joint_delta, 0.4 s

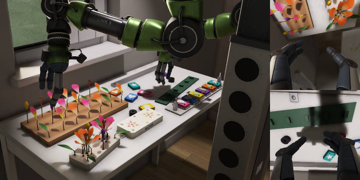R joints -16 -12 88 -40 -84 -75, 362 -217 63, -1 -1 -100, -13 99 -1, 46, tips 0 -32 146, 12 31 147, -12 31 147. L joints 30 -14 117 -32 -112 -56, 317 422 222, 24 14 -96, -92 35 -18, 64, tips 0 41 146, 12 -40 147, -12 -40 147. Torso joints 789. Base. Camera -373 859 608, 59 -69 -43, -75 -66 4

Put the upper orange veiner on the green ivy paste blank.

R385579425512764174501t500500500i500500500m500500500 L500500500500500500501t500499500i500500500m500500500 B500500500
